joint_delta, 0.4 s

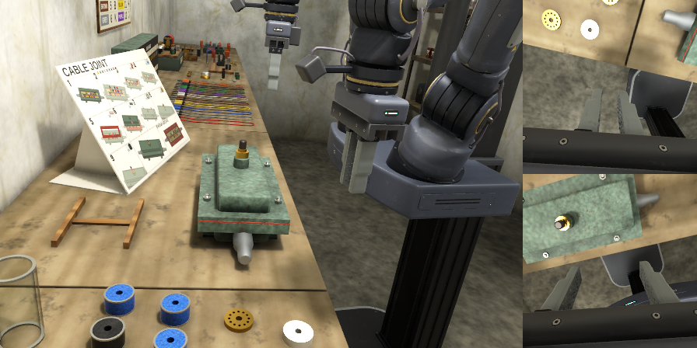R joints -60 36 -27 87 -1 72 53, 403 42 272, 0 0 -100, -29 -96 0, 70. L joints 31 12 5 96 -21 65 -18, 392 436 217, 0 0 -100, 0 -100 0, 18. Torso joints 586. Base. Camera 655 908 427, -25 -89 -38, -97 24 9

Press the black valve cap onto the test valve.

done
